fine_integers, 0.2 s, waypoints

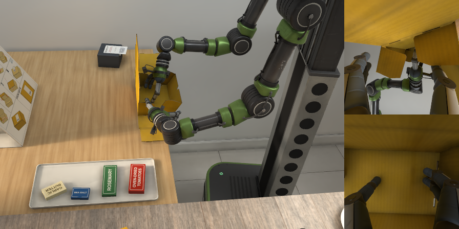R 572 -51 22, 34 7 -94, 29 -96 4, 90, tips 0 -54 146, 12 53 146, -12 53 147. L 508 102 59, -9 -92 -38, 93 -21 30, 126, tips 0 75 146, 12 -74 147, -12 -74 147. Base. Camera 462 1388 1096, 0 -77 -64, -100 -4 5
57224,-5068,2154,-30436,-4617,-5577,9014,0,-5410,14563,1152,5312,14632,-1151,5316,14670,50784,10209,5903,17350,11187,-8548,12610,0,7497,14585,1151,-7385,14662,-1151,-7415,14651,0,0,0

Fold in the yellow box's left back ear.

57106,-5107,851,-30573,-4600,-5485,8911,0,-5449,14626,1151,5321,14624,-1151,4925,14781,50569,9278,4536,16763,11601,-7580,11888,0,7293,14650,1152,-7377,14668,-1151,-7406,14658,-11,-14,-3
